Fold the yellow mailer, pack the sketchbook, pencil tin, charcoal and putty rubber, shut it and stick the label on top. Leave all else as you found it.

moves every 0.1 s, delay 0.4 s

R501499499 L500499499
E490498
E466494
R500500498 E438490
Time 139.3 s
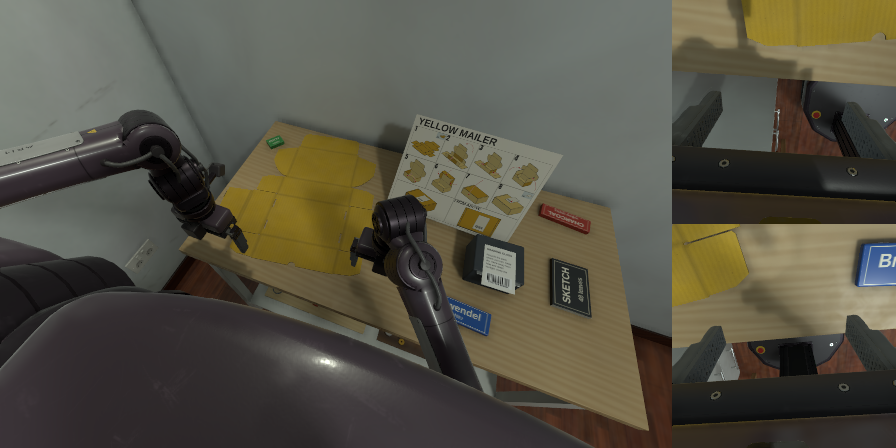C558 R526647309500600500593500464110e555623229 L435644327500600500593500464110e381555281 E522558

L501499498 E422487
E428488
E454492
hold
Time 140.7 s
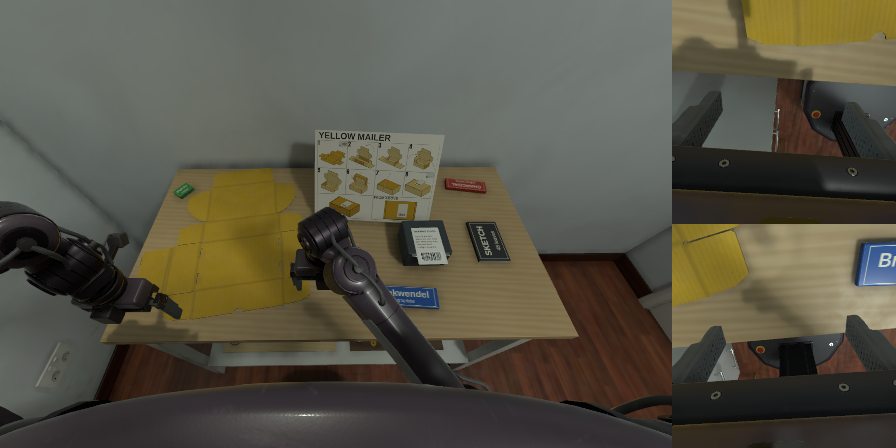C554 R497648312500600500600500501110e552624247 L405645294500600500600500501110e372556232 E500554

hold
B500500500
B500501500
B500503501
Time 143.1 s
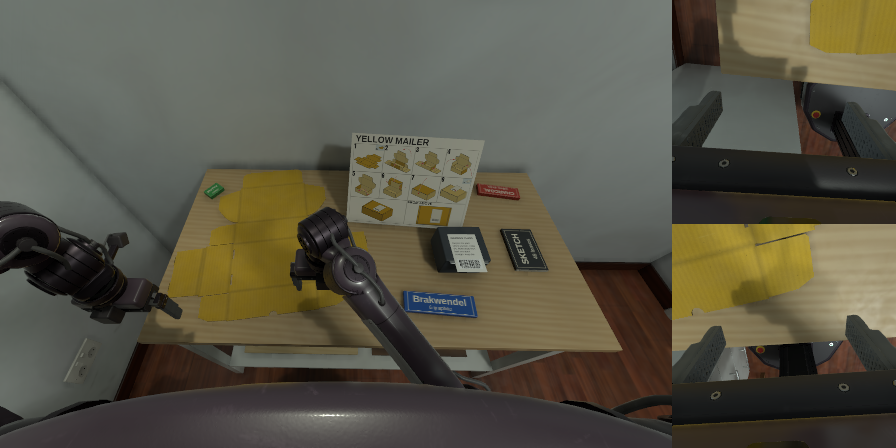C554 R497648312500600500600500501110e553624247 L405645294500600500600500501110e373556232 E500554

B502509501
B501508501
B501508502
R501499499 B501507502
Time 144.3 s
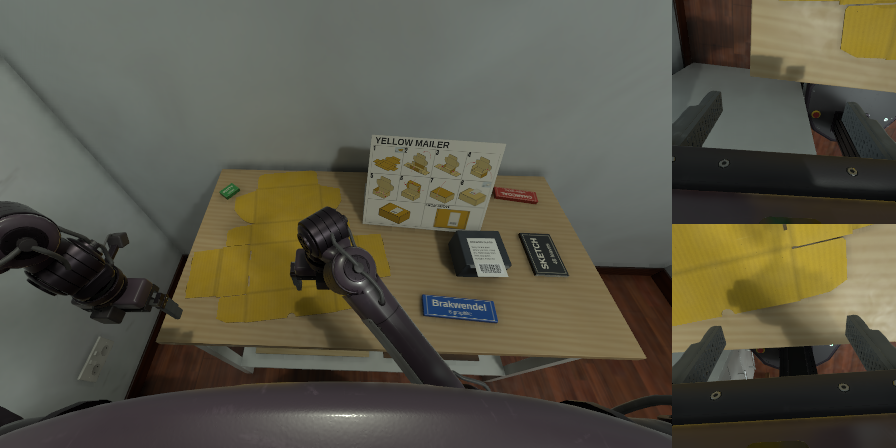C554 R497648312500600500600500501110e552624247 L405645294500600500600500501110e372556232 E500554

hold
hold
hold
hold
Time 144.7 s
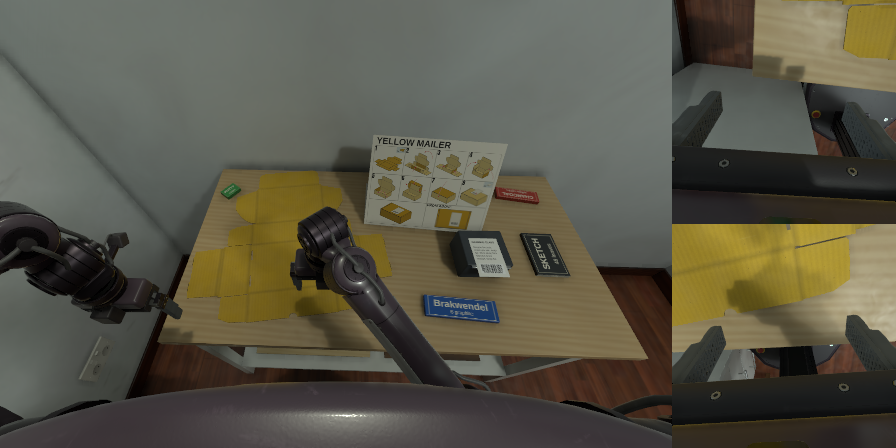C554 R497648312500600500600500501110e552624247 L405645294500600500600500501110e372556232 E500554

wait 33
L500499500
L499500501501501499500
L498501502
L497501503501501499500e501504500
L497501505501502498500e501507499
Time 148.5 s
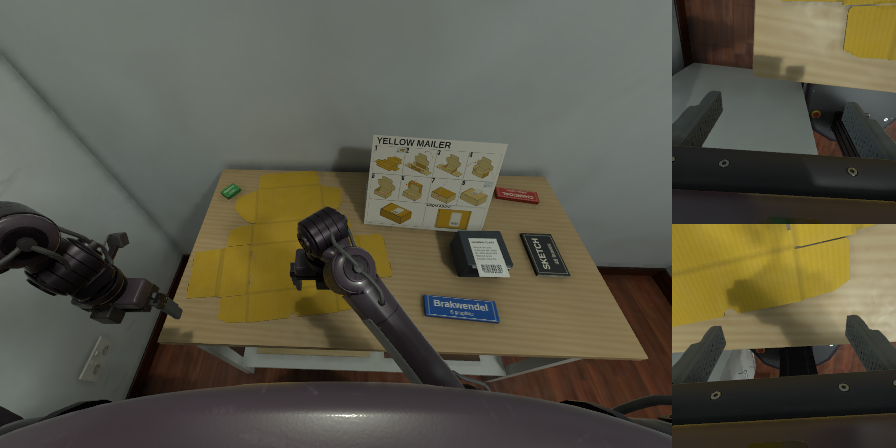C554 R497648312500600500600500501110e552624247 L405645294500600500600500501110e372556232 E500554

L497501506502502498500e501507498
L497502506502503498500e501507498
L497503507502503497500e501508498
L498503509502504496500e502511500
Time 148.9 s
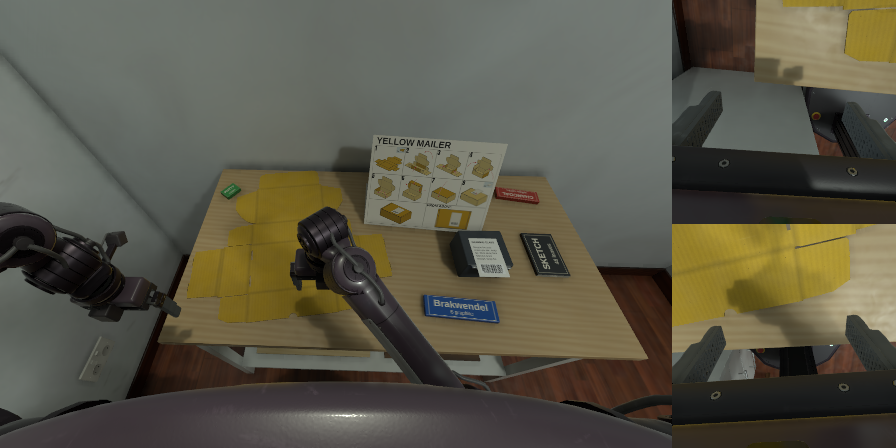C554 R497648312500600500600500501110e552624247 L403646296502600501600498499110e372558232 E500554

L499505510503505496500e502511500
L501505512503505496500e502512501
L503506512503506495500e503515503
L506506515504507495500e504517505
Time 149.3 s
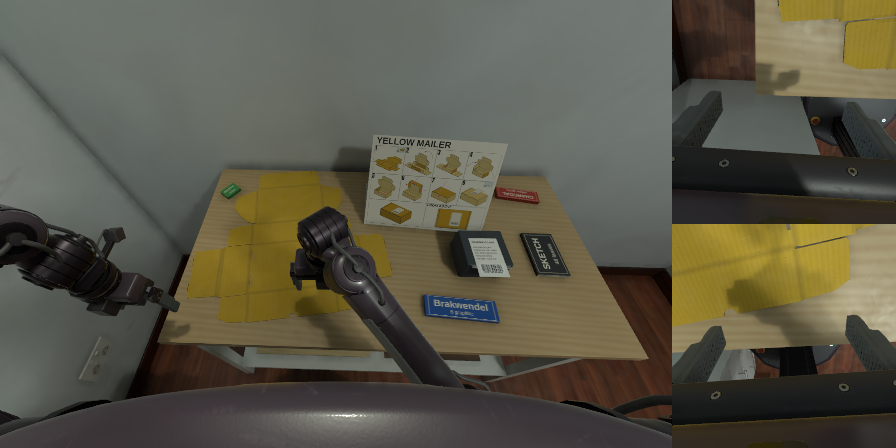C554 R497648312500600500600500501110e552624247 L402647299506600503600494494110e373561230 E500554

L509507515504508494500e504517506
L512507517505509494500e505517508
L516508518505510493500e506518511
L520508519505510493500
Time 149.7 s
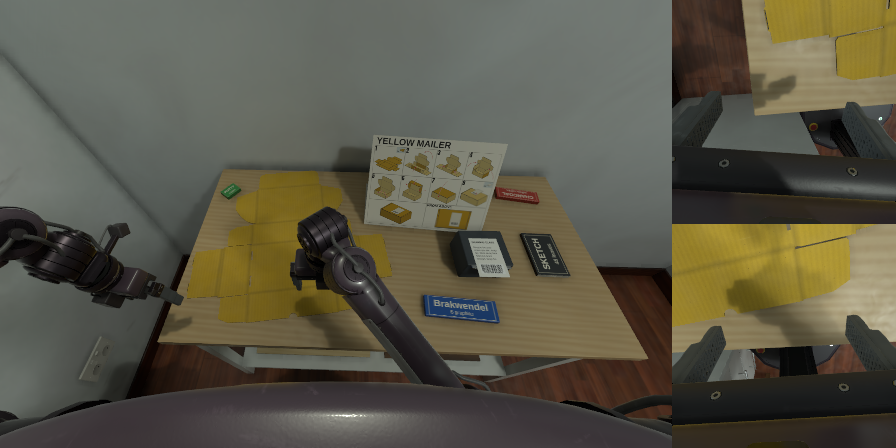C554 R497648312500600500600500501110e552624247 L402650305514599507598487485110e374568231 E500554

L525508520505511493500
L530507521505512492500e509518520
L533506522506513491500e509514523
L535505523506514492500e510513525
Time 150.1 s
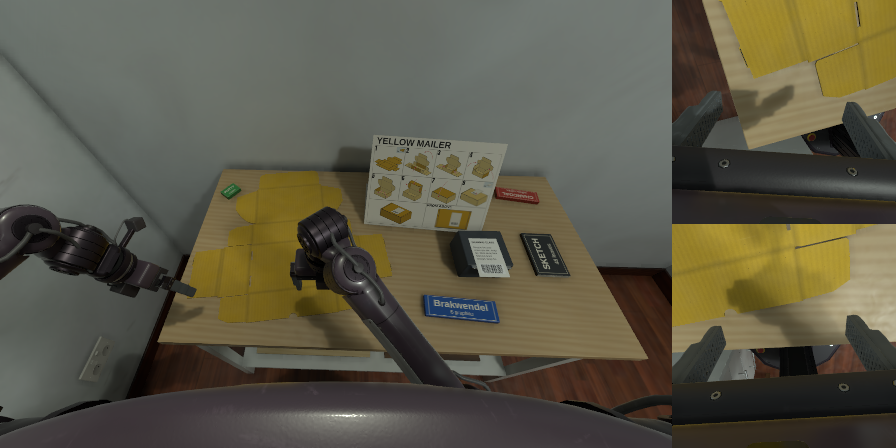C554 R497648312500600500600500501110e552624247 L407654312524596510594480472110e376575234 E500554

L537503522506515493500e511512528
L537500523507515494500e512509529
L537498523507515495500e512506530
L535496522507515496500e512503531
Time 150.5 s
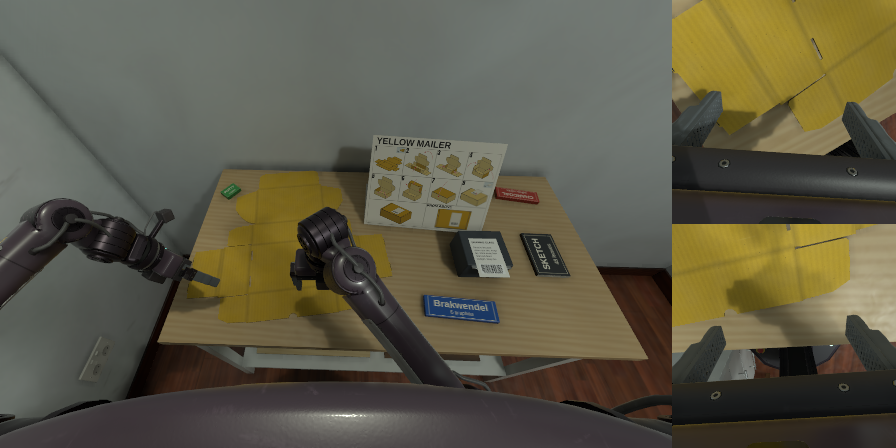C554 R497648312500600500600500501110e552624247 L421658324540591512582471450110e380583243 E500554

L532494521507515497500e513500530
L530492521508515498500e513497530
L527492520508515499500e513494530
L524491519508514500500e512492529
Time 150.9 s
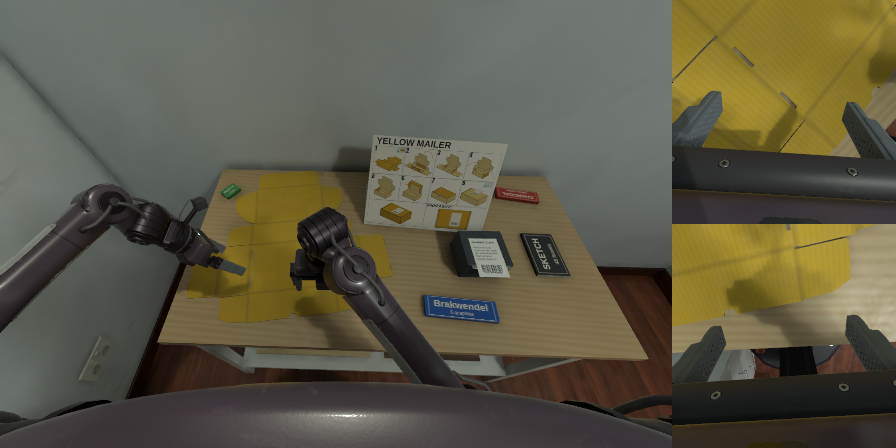C554 R497648312500600500600500501110e552624247 L437658335550586510564470430110e385587255 E500554

L521490519508513501500e512491527
L517490517507512502500e512490525
L514490516507511502500e511488523
L512490515506511502500e512488522
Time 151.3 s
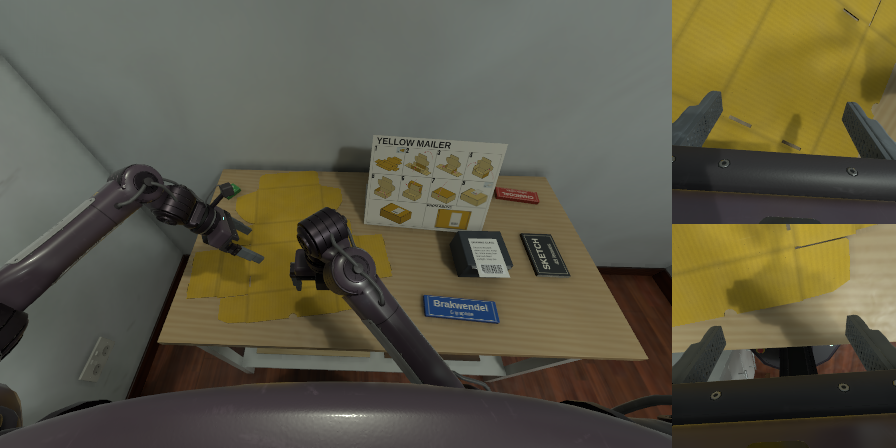C554 R496648311500600500600500501110e552624247 L449656344555583507545478413110e390586268 E500554

L509490513506509503500e510489518
L507491512506508503500e508489515
L506492510505507503500e508490514
L504492508504505502500e506490511
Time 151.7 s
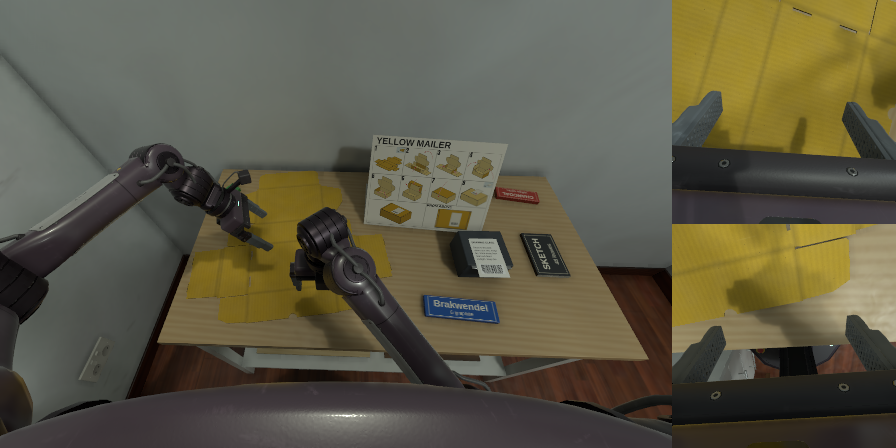C554 R496648311500600500600500501110e552624247 L456652352554584506530487405110e394581279 E500554

L503494506503504502500
L502496504502503502500
L502497501501502501500
L501498500
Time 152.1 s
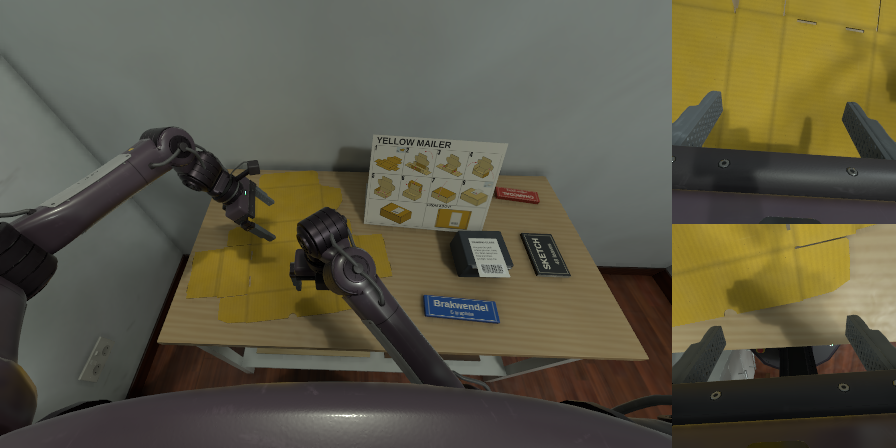C554 R496648311500600500600500501110e552624247 L459648358551586506516497401110e398576285 E500554

hold
hold
hold
hold
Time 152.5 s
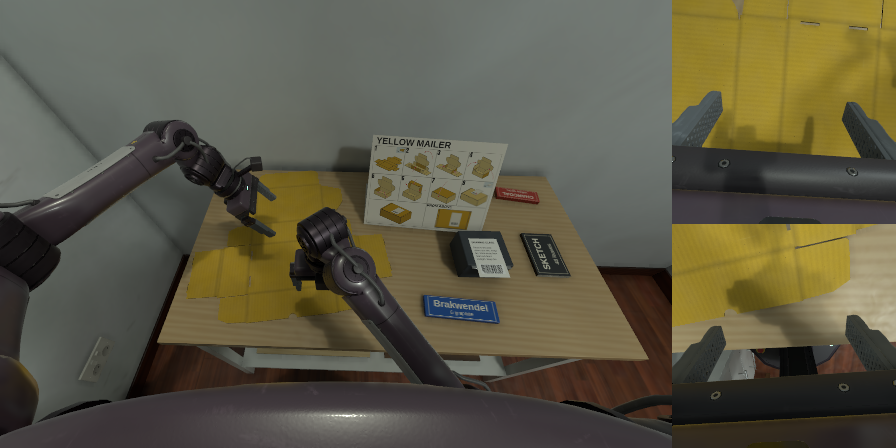C554 R496648311500600500600500501110e552624247 L459647360550587506512500401110e399574288 E500554

L501498498
hold
L501498498
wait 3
R500499500501500500500
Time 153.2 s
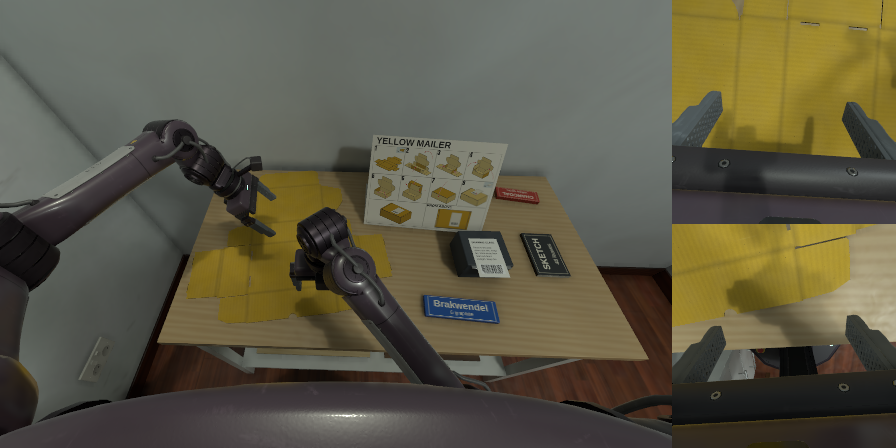C554 R496648311500600500600500501110e552624247 L459647360550587506513500401110e399574287 E500554

R496497504503498500500
R491494511507495500500
R485491517511493501500
R478488521515490501500e500496517
R471484524519487501500e500495521
R463481525521484503500
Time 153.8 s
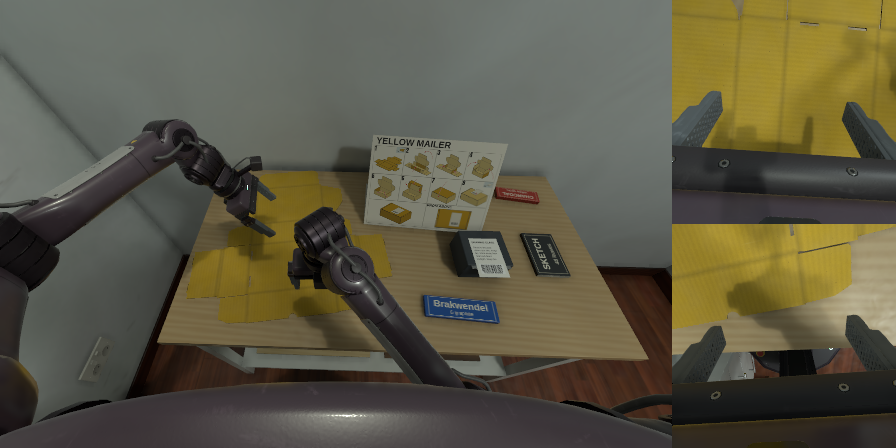C554 R495647312500600502600500502110e552624248 L459647360550587506513500401110e399574287 E500554

R457479522522481504500
R451478517523478504500
R448480510522474503500
R447484500520471503500e501482535
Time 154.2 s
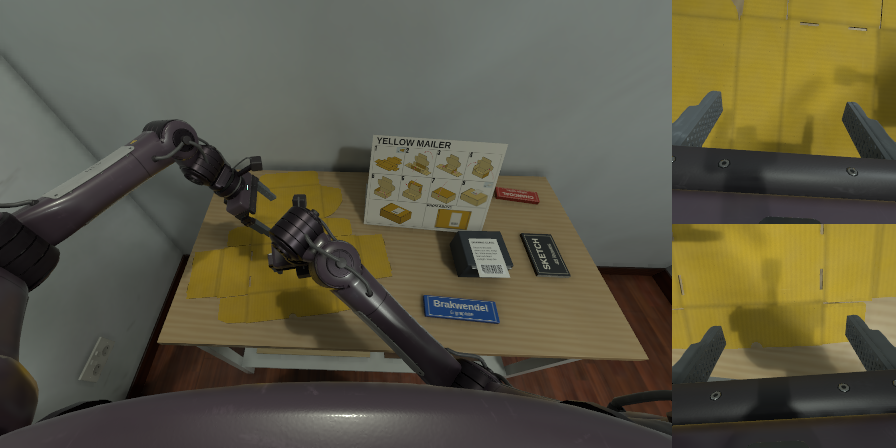C554 R483641323496596528598498520110e553622256 L459647360550587506513500401110e399574287 E500554

R449492490517469502500e502477537
R453496482513468501500e501474536
R456494476510468502500e499471535
R463496471506469501500e496467534
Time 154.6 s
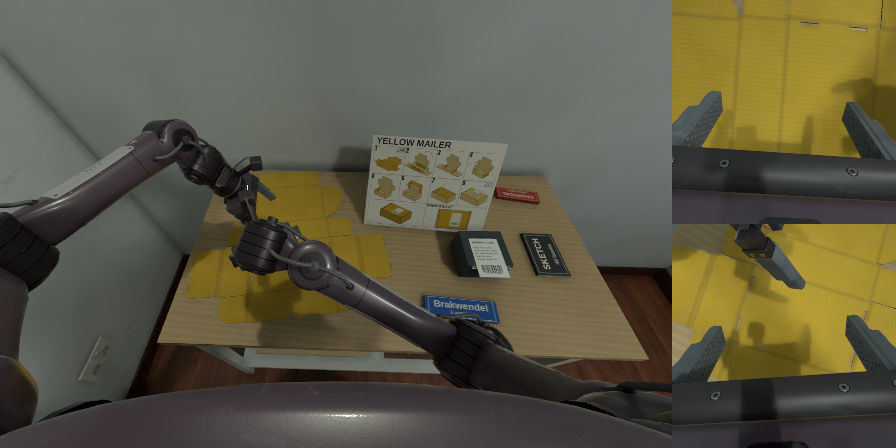C554 R461633330477581553585490552110e555617270 L459646360550587506513500401110e399574287 E500554

R474503468502470498500e495464533
R488512468499472494500e496462530
R503519471497475490500e496460527
R518523477496479486500e496458524
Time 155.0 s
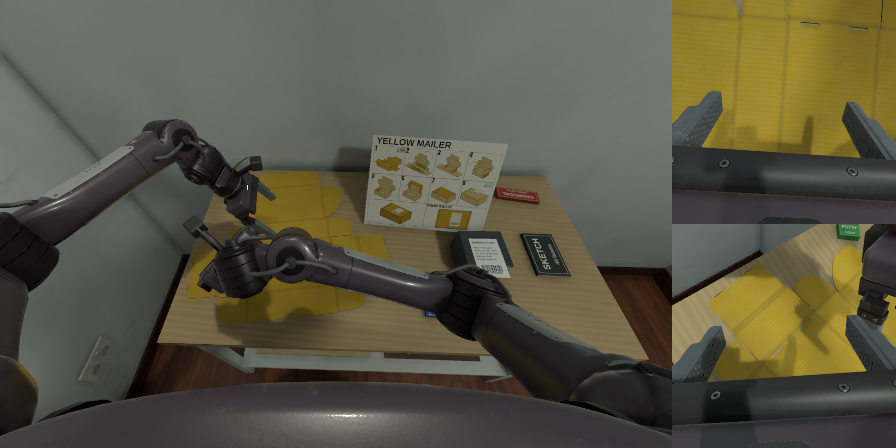C554 R440631321450571550552478583110e555605286 L460647360550587506513500401110e399574287 E500554

R531526486495483482500e496458521
R541525494494488480500e495458517
R548520500493492479500e496461513
R552515506494496479500e496462510
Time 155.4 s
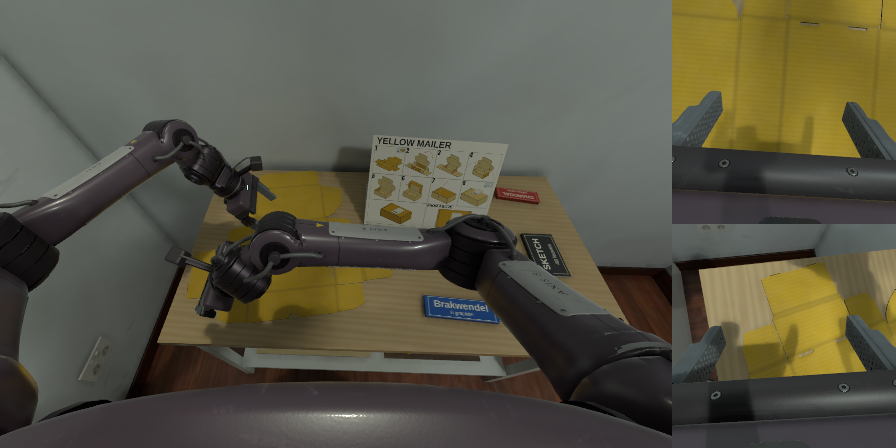C554 R437637309443578527513476596110e553588300 L460647360550587506513500401110e399574287 E500554

R553510510495499480500e497464508
R550504511495501481500e496469505
R545499511496503483500e497473503
R539497510498504486500e496479501
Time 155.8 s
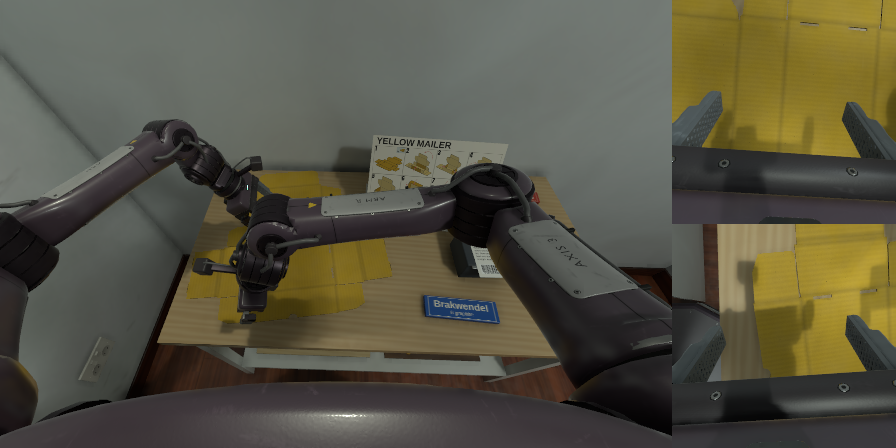C554 R453647307462592513492483598110e552571307 L460647360550587506513500401110e399574287 E500554

R532496508499504489500e496483501
R523496505499503492500e495487501
R514497503499502495500e496494501 L501500498
R506497502
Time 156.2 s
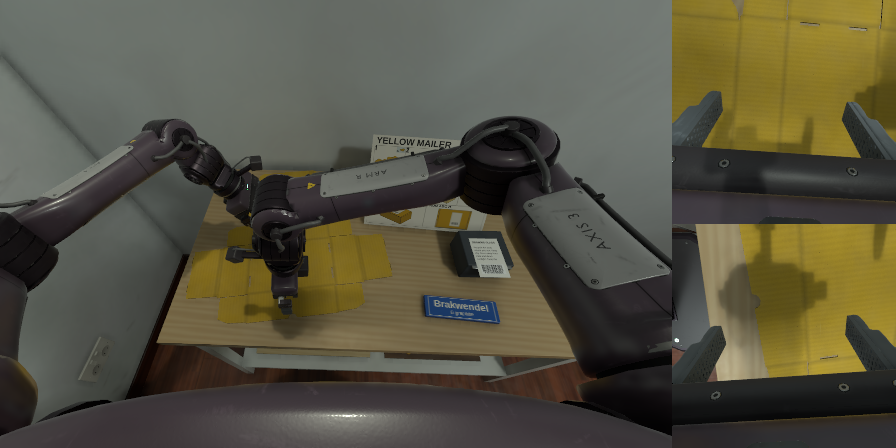C554 R474649313489599507490492599110e551556310 L459646360550587506513500401110e399574287 E500554

hold
hold
hold
hold
